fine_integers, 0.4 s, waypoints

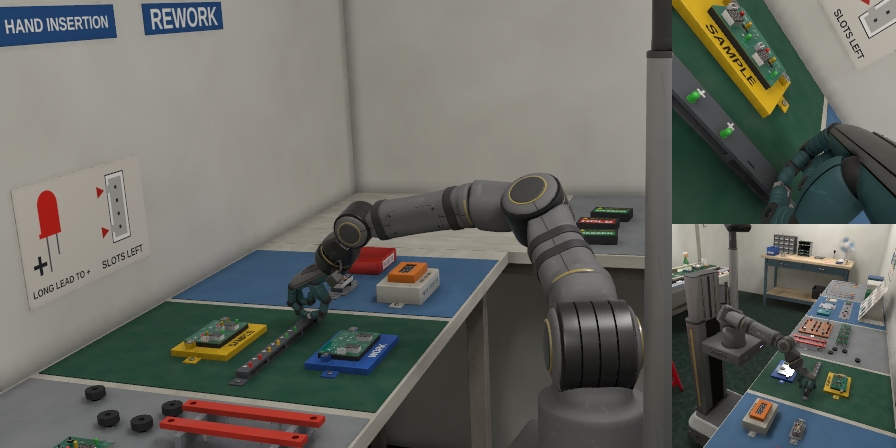R 617 -227 15, 6 -17 -98, 100 4 6, 0, tips 15 31 90, 16 46 91, 6 37 56. Camera -210 995 527, 51 -83 -23, -86 -51 -7
61654,-22686,1471,20645,21437,-1141,0,1470,3084,9003,1559,4608,9143,564,3683,5565

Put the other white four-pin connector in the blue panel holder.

61645,-22696,1795,20643,21437,-1141,0,1515,3307,8907,1628,4336,9006,559,3677,5611
